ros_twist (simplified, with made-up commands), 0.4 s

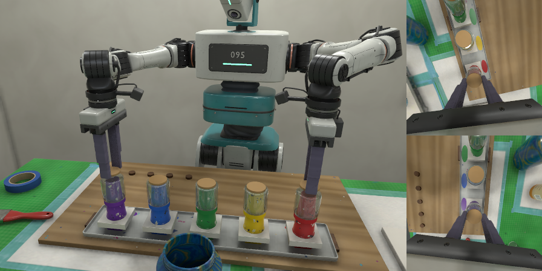R 613 -245 196, 0 0 -100, 100 0 0, 45. L 564 238 195, 0 0 -100, -100 0 0, 45. Base. Camera 1232 147 562, -90 -22 -37, -24 97 0

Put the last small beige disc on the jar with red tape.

right_twist: {linear: {x: -0.002, y: -0.001, z: -0.029}, angular: {x: 0.00, y: 0.00, z: 0.00}}
right_gripper: {position: 0.041}
left_twist: {linear: {x: -0.001, y: -0.001, z: -0.027}, angular: {x: 0.00, y: 0.00, z: 0.00}}
left_gripper: {position: 0.041}
cmd_vel: {linear: {x: 0.000, y: 0.000}, angular: {z: 0.000}}
